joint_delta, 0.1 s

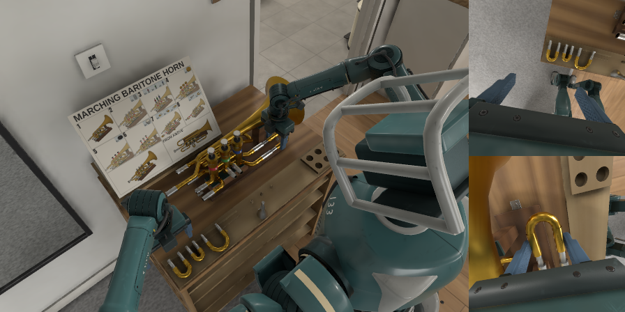R joints 98 34 -120 88 -81 66 -40, 503 -191 98, -1 0 -100, -100 -1 1, 59. L joints 130 77 -123 125 -80 90 -135, 349 329 247, 1 0 -100, 0 -100 0, 110. Torso joints 354. Base. Camera -20 396 1037, 48 -37 -80, -64 -77 -3

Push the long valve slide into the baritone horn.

R499492502498500500508490 B500500500
